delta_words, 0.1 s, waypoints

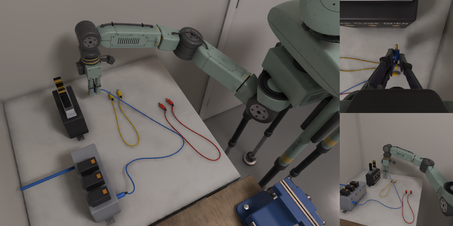R -243 800 668, -8 99 -5, -47 1 88, 14. Base. Camera 877, 5 81 58, 100 -7 0

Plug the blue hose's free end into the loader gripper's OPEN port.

R left 14 near 6 tipaway 0 close 13 B500500500
